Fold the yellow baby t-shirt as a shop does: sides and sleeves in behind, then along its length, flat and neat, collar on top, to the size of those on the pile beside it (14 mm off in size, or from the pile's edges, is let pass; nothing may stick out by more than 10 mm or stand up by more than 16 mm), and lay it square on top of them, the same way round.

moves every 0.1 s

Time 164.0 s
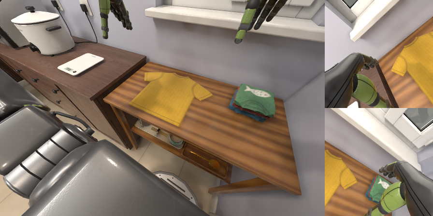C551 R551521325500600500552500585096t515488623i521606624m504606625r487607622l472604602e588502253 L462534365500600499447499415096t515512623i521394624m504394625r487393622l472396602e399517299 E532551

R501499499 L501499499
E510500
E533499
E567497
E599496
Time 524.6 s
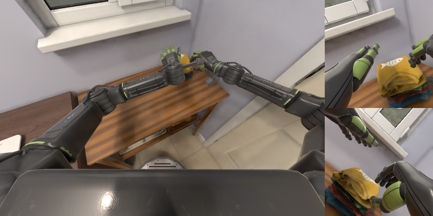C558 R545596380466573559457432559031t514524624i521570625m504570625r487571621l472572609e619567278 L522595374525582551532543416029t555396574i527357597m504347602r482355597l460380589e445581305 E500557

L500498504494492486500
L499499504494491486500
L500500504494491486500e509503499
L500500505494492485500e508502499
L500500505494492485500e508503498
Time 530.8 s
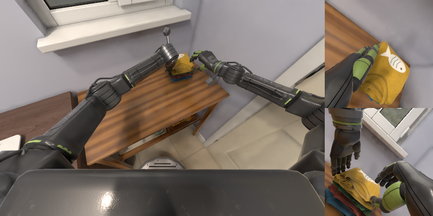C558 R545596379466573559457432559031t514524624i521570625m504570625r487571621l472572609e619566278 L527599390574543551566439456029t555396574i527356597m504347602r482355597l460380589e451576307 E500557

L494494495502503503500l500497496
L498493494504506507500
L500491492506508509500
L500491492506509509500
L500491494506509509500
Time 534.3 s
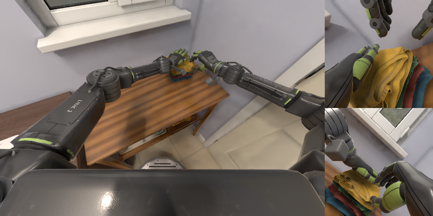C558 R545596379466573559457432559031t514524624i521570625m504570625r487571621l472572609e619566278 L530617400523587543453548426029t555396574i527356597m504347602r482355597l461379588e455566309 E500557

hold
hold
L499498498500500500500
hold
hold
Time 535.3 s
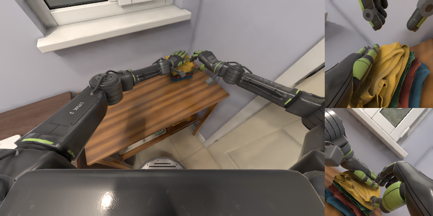C558 R545596379466573559457432559031t514524624i521570625m504570625r487571621l472572609e619566278 L530619400523587543452549427029t555396574i527356597m504347602r482355597l461379588e455569309 E500557

L499504499
L499505498
L499505498
L499505499
L499505498
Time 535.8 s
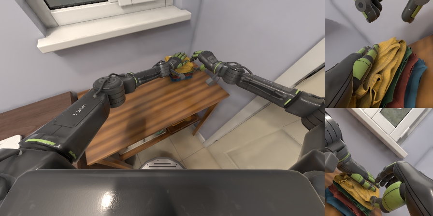C558 R545596379466573559457432559031t514524624i521570625m504570625r487571621l472572609e619566278 L530623400523587543452549427030t555396574i527356597m504347602r482355597l461379588e457571308 E500557

L499505498
L498505499
L499504498
L499503498
L499502498
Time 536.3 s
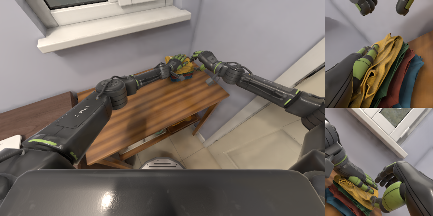C558 R545596379466573559457432559031t514524624i521570625m504570625r487571621l472572609e619566278 L530626400523587543452549427030t555396574i527356596m504346602r482355597l461379588e459573307 E500557

hold
Li500501501l499497496
Ll499497495
Ll499497495
L499500498l499500499
L499501498l500501500
Lt501500500l500501500
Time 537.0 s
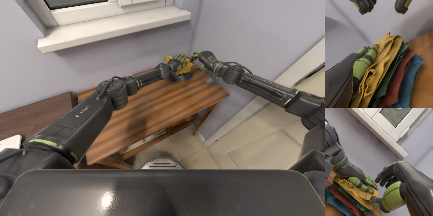C558 R545596380466573559457432559031t514524624i521570625m504570625r487571621l472572609e618566278 L530626400523587543452549427029t555396574i527357597m504346602r482355597l461380589e459573307 E500557

L499501498l499497495
Ll499496494
Lt501501501m500501500l499496493
L499498498l499497494
L499495498l500499497
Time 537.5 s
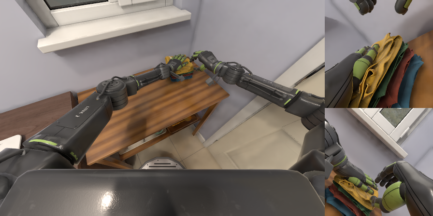C558 R545596380466573559457432559031t514524624i521570625m504570625r487571621l472572609e619566278 L530626400523587543453549427029t556396574i527357597m504347602r482355597l460378586e459573307 E500557

L499492498l500500499
L499490498l500501500
L498490499t499500500l500501501
L499490498l499497496
L499490498
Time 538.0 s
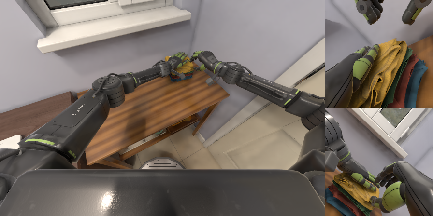C558 R545596379466573559457432559031t514524624i521570625m504570625r487571621l472572609e619566278 L530622400523587543452549427029t555396575i527357597m504347602r482355597l461380589e457571308 E500557

L499491498
L501492497500496500500
L502491496500492500500
L501491495500490500500
L498491495500489500500
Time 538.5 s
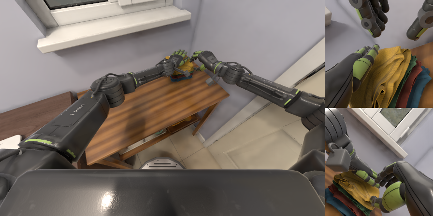C558 R545596379466573559457432559031t514524624i521570625m504570625r487571621l472572609e618566278 L530617399517587546461549422029t555396575i527357597m504347602r482355597l460379588e456571308 E500557

L495492494500489500500
L492493494500489500500l500498497
L489495495500488500500
L487497496500488500500
L486498496500490500500
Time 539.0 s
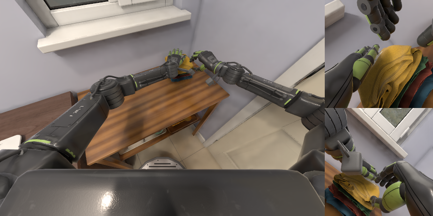C558 R545596379466573559457432559031t514524624i521570625m504570625r487571621l472572609e619566278 L525615397507587548480549415029t555396575i527357597m504347602r482355597l461379588e455573307 E500557

L486499496500492500500
L491499497500495501500
hold
hold
hold
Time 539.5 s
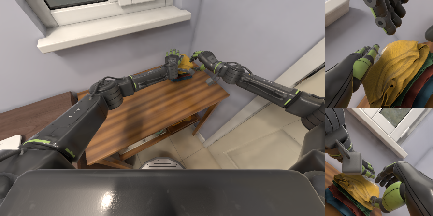C558 R545596379466573559457432559031t514524624i521570625m504570625r487571621l472572609e618566278 L522615397504587548484548414029t555396575i527357597m504347602r482355597l461379588e453574307 E500557

L499501499
L499502499
L499504499
L500505499
L500506499
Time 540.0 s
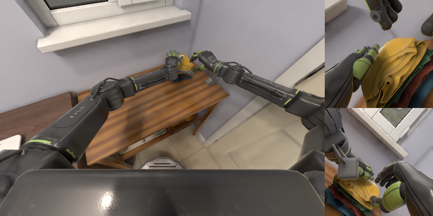C558 R545596379466573559457432559031t514524624i521570625m504570625r487571621l472572609e619566278 L522618397504587548484548414029t555396575i527357597m504347602r482355597l461379588e454575307 E500557

L499506498
L498507498
L499507499e503501499
L499507499e504500500
L499506499
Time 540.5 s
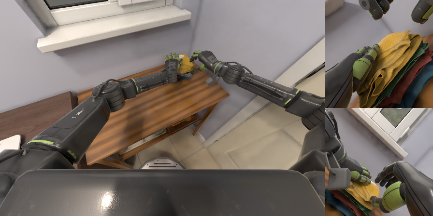C558 R545596379466573559457432559031t514524624i521570625m504570625r487571621l472572609e619566278 L522622396504587548484548414029t555396575i527357597m504347602r482355597l461379588e455576306 E500557

L499507499
L499507499
L499505499
L499505499l500501501
L499505499l499498497
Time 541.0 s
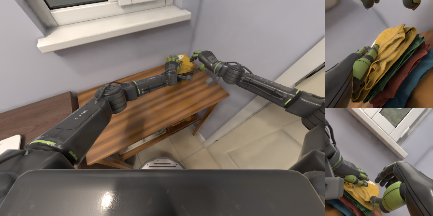C558 R545596380466573559457432559031t514524624i521570625m504570625r487571621l472572609e619566278 L522626397504587549484548414029t555396575i527357597m504347602r482355597l461380589e456578305 E500557

L499504499
Ll499497495
Lt501500500l499497495
Li500499500r500501501l500500498
Ll500500498
Ll500499497
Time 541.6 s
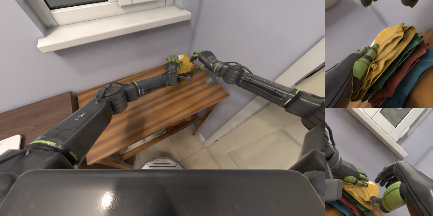C557 R545596380466573559457432559031t514524624i521570625m504570625r487571621l472572609e618566279 L522626397504587549484549414029t556396574i527356596m504347602r482355597l461380588e457578305 E500557

Li500500499l499496492
Li500501500l499495491
L499498499l499497495
L499494499l500500501
L498491499i500500501l500502504
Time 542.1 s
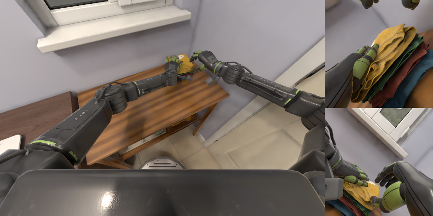C558 R545596380466573559457432559031t514524624i521570625m504570625r487571621l472572609e618566279 L522626397504587549484549414029t556396574i527356596m504347602r482355597l460375581e457578305 E500557

L499490499
L499490499
L499490499
L499490499
L498490499
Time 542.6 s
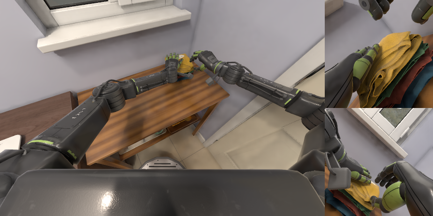C558 R545596379466573559457432559031t514524624i521570625m504570625r487571621l472572609e619566278 L522621397504587548484548414029t556396574i527356597m504347602r482356598l460377585e455576306 E500557

L497490498500501500500
L497489496499502500500
L495487495499502500500
L493485494499503500500
L492485492498504500500e482490504
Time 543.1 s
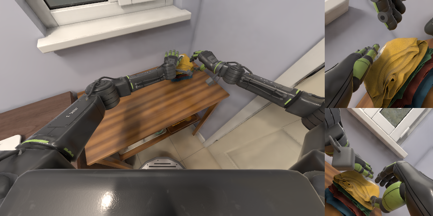C558 R545596379466573559457432559031t514524624i521570625m504570625r487571621l472572609e619566278 L520615395505588547481547414029t556396574i527356597m504347602r482356598l460377585e449574307 E500557

L490485489498504500500e480489504
L488485486498503500500
L486484484498503501500
L484484481498504501500
L482484478498504500500
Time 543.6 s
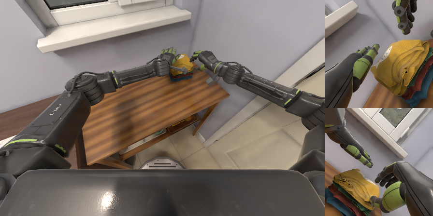C558 R545596379466573559457432559031t514524624i521570625m504570625r487571621l472572609e619566278 L514607387507590544475544414029t556396574i527356597m504347602r482356598l460377585e435569308 E500557

L481486475497504500500
L480487474497504501500
L479487473498504501500e469490493
L478488471498504500500e468490491
L478489470498503500500e471492490
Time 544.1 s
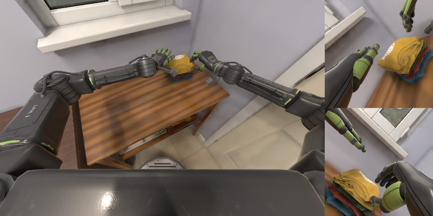C558 R545596380466573559457432559031t514524624i521570625m504570625r487571621l472572609e619566278 L503601373510591540468541414029t556396574i527356597m504347602r482356598l460377585e418565304 E500557

L478490471498503501500
L480492473498503501500
L483494476498503500500
L489496485
hold
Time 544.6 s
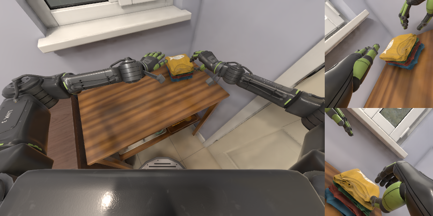C557 R546596380466573559457432559031t514524624i521570625m504570625r487571621l472572609e619566279 L494597360511592537464538415029t556396574i527356597m504347602r482356598l460377585e405563298 E500557

hold
hold
hold
hold
L503500503499497497500
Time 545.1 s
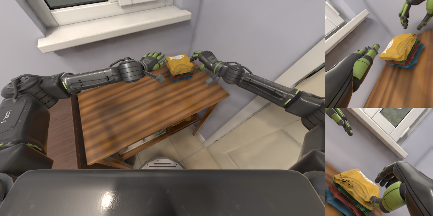C557 R546596380466573559457432559031t514524624i521570625m504570625r487571621l472572609e619566279 L494597360511592536464538415029t556396574i527356597m504347602r482356598l460377585e405563298 E500557

L507500508497494493500
L509501510496492491500
L510501510496492490500
L510501510496492489500
L509501510495492489500
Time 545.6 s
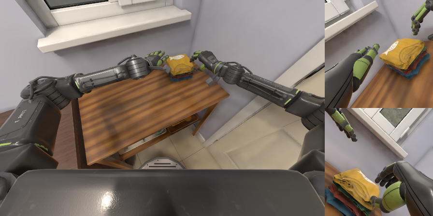C558 R545596380466573559457432559031t514524624i521570625m504570625r487571621l472572609e619566278 L500598366523592531484535408029t556396574i527356597m504347602r482356598l460377585e411567301 E500557

L510501511495491489500e514506505
L511502511496490489500e515506505
L511501512496490488500
L511502512495490488500
L510502512495490487500
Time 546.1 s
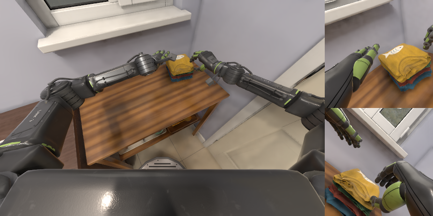C558 R546596380466573559457432559031t514524624i521570625m504570625r487571621l472572609e619566278 L506599372536589528506527404029t556396574i527356597m504347602r482356598l460377585e420572303 E500557

L510502512495490487500
L510501513495490487500
L510502513495489487500
L510501513495489487500
L509501513494489487500
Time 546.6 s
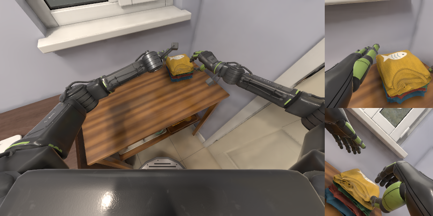C558 R545596380466573559457432559031t514524624i521570625m504570625r487571621l472572609e619566278 L514601380553580528533511406029t556396574i527356597m504347602r482356598l460377585e429577304 E500557

L508500513494489487500
L508500512495489487500
L507500512495490487500e516502502
L506499513495490487500
L506497513495489487500
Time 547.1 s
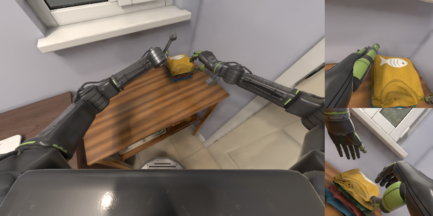C558 R545596379466573559457432559031t514524624i521570625m504570625r487571621l472572609e619566278 L518600388566569531551490415029t556396574i527356597m504347602r482356598l460377585e439579305 E500557

L505498512495489487500
L504498511495490488500
L503497511495490488500
L503496511495490488500
L502496510495490488500
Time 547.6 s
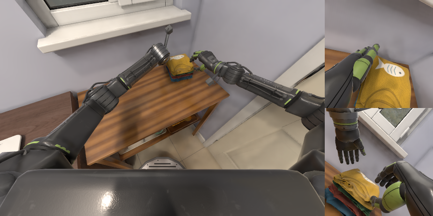C558 R545596379466573559457432559031t514524624i521570625m504570625r487571621l472572609e619566278 L521599396574556538562468428029t556396574i527356597m504347602r482356598l460377585e447579305 E500557

L501494509496491489500
L501494509496491489500
L500494509496491490500
L500494508496492490500e507489504
L499493507496493491500e504486506
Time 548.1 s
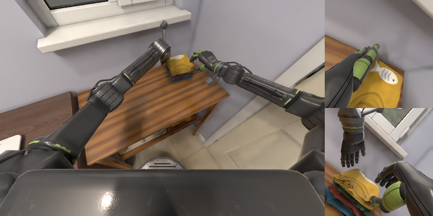C558 R545596379466573559457432559031t514524624i521570625m504570625r487571621l472572609e619566278 L522596401577545546564452441029t556396574i527356597m504347602r482356598l460377585e453577306 E500557

L499493506497493492500e503486505
L501496503498496495500e503490503
L501497501e503492503
L502498500e503494502
L502498500e503493502
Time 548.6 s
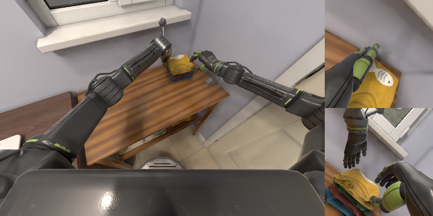C558 R545596379466573559457432559031t514524624i521570625m504570625r487571621l472572609e619566278 L523594403577541549564445446029t556396574i527356597m504347602r482356598l460377585e454571308 E500557

L503499499e504494501
L503498499e504494501
L503498499e504494501
L502498500e504494501
L503499500e505494501
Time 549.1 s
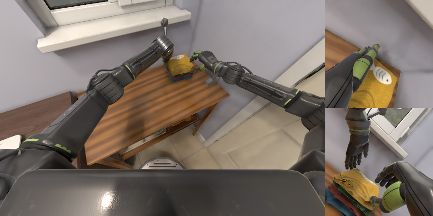C558 R545596379466573559457432559031t514524624i521570625m504570625r487571621l472572609e619566278 L525595404577541549564445446029t556396574i527356597m504347602r482356598l460377585e455568309 E500557

L503499500e505493501
L502498499e504494501
L502498499e504494501
L502499499e505495501
L502498500e506494501
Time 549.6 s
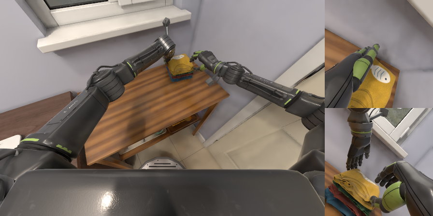C558 R545596379466573559457432559031t514524624i521570625m504570625r487571621l472572609e619566278 L527595404577541549564445446029t556396574i527356597m504347602r482356598l460377585e456565309 E500557

hold
hold
L499499498
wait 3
L500499499500499500500
L501499499
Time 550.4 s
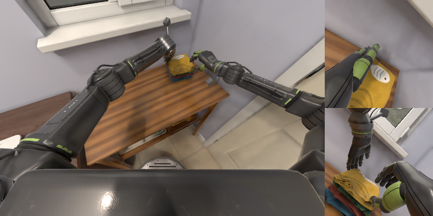C558 R545596379466573559457432559031t514524624i521570625m504570625r487571621l472572609e619566278 L528595404576542549564445447029t556396574i527356597m504347602r482356598l460377585e457565309 E500557

L502499500500498500500e507493500
L501499501e506491500
L501498500501498500500e506494500
L501499499500498500500e507496500
L502499500500498500500e509495499
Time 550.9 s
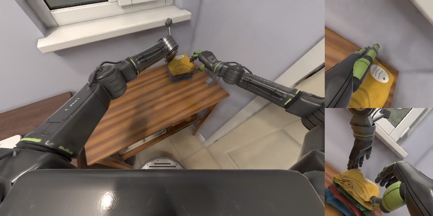C558 R545596379466573559457432559031t514524624i521570625m504570625r487571621l472572609e619566278 L529595405575542552566445449029t556396574i527356597m504347602r482356598l460377585e459562310 E500557

Le507495500
L500498499
hold
hold
L497498498
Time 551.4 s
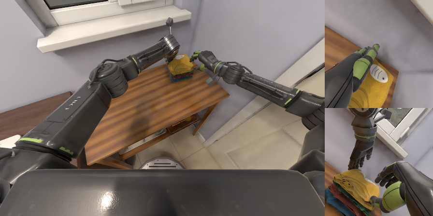C558 R545596379466573559457432559031t514524624i521570625m504570625r487571621l472572609e619566278 L530595406574542553567445450029t556396574i527356597m504347602r482356598l460377585e461560310 E500557

L494498497
L492499497
L493499497
L493499498500499499500
L493498498
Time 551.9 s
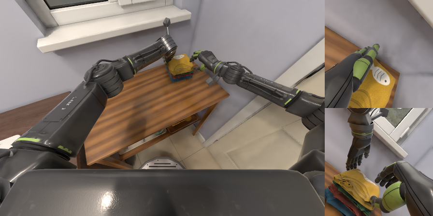C558 R545596379466573559457432559031t514524624i521570625m504570625r487571621l472572609e619566278 L526595405574541553567445450029t556396574i527356597m504347602r482356598l460377585e456561310 E500557

L493498497500500500500
L492498497
L490497496500502500500
L489494493500503500500
L486492491500504500500
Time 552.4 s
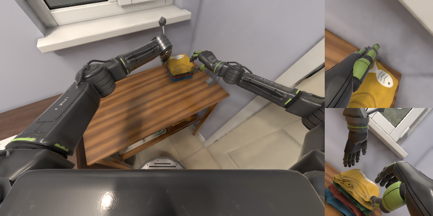C558 R545596379466573559457432559031t514524624i521570625m504570625r487571621l472572609e619566278 L522593403575542551565445448029t556396574i527356597m504347602r482356598l460377585e450561311 E500557

L485490490500505500500
L483488488500506500500
L482485487501506500500
L481483485500505499500e471492498
L481482484500505499500
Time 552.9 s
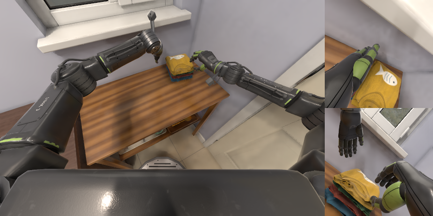C558 R545596379466573559457432559031t514524624i521570625m504570625r487571621l472572609e619566278 L513586396580541544560445442029t556396574i527356597m504347602r482356598l460377585e434560310 E500557

L481481484500506500500
L482481484500506500500
L484482485500505500500
L486484487500504500500
L492490492
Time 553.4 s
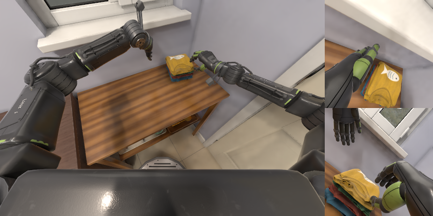C558 R546596379466573559457432559031t514524624i521570625m504570625r487571621l472572609e619566278 L504578388583541537555445437029t556396574i527356597m504347602r482356598l460377585e421557307 E500557

L497496496
hold
hold
R496494498500501500500t501498500i500502500m500502500r500501500l500502500 L497499495
R491489498500502500500t501496500i500504500m500504500r500504500l500504500 L495498490
